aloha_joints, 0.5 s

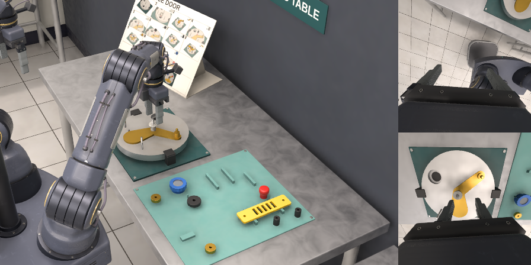R joints -32 49 -2 72 -17 70 47, 510 31 117, 0 0 -100, -16 -99 0, 51. L joints -30 -28 -13 107 -26 105 13, 218 313 309, 0 0 -100, 0 -100 0, 110. Torso joints 510. Base. Camera -436 -1137 1172, 56 57 -60, 72 -70 1
[-0.522, -0.484, -0.229, 1.868, -0.454, 1.839, 0.223, 1.00, -0.552, 0.861, -0.026, 1.264, -0.301, 1.216, 0.828, 0.46, 0.510, 0.000, 0.000, 0.000]

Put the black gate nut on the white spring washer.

[-0.522, -0.483, -0.230, 1.867, -0.455, 1.838, 0.222, 1.00, -0.340, 0.573, 0.005, 1.664, -0.385, 1.058, 0.387, 0.46, 0.510, 0.000, 0.000, 0.000]
